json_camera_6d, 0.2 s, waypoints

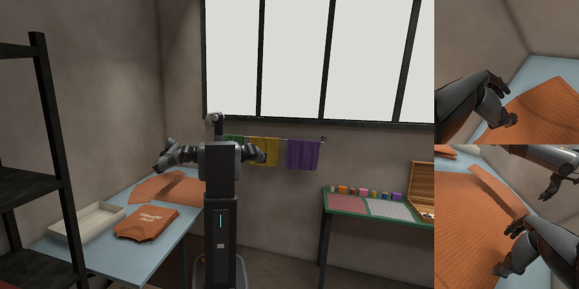R -76 230 2112, 1 97 25, -99 -2 11, 71, tips 17 3 124, 27 89 125, 6 92 125, -16 89 121. L -473 146 2250, 1 97 25, 73 17 -67, 45, tips 17 -16 123, 26 -77 125, 6 -78 125, -15 -78 121. Base. Camera 1680, -1 -97 -26
{"right": {"position": [-0.076, 0.230, 2.112], "rotation": [-0.117, 0.247, -0.962, -0.993, -0.024, 0.115], "gripper": 0.071, "thumb": [0.017, 0.003, 0.124], "index": [0.027, 0.089, 0.125], "middle": [0.006, 0.092, 0.125], "ring": [-0.016, 0.089, 0.121]}, "left": {"position": [-0.473, 0.146, 2.250], "rotation": [0.686, -0.186, 0.704, 0.728, 0.168, -0.665], "gripper": 0.045, "thumb": [0.017, -0.016, 0.123], "index": [0.026, -0.077, 0.125], "middle": [0.006, -0.078, 0.125], "ring": [-0.015, -0.078, 0.121]}, "base": [0.000, 0.000, 0.000]}

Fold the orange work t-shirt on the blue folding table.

{"right": {"position": [-0.056, 0.237, 2.119], "rotation": [-0.156, 0.245, -0.957, -0.988, -0.033, 0.153], "gripper": 0.056, "thumb": [0.017, 0.013, 0.124], "index": [0.026, 0.080, 0.125], "middle": [0.006, 0.083, 0.125], "ring": [-0.015, 0.081, 0.121]}, "left": {"position": [-0.450, 0.151, 2.287], "rotation": [0.723, -0.183, 0.666, 0.691, 0.185, -0.699], "gripper": 0.042, "thumb": [0.017, -0.019, 0.123], "index": [0.026, -0.075, 0.125], "middle": [0.006, -0.077, 0.125], "ring": [-0.015, -0.077, 0.121]}, "base": [0.000, 0.000, 0.000]}
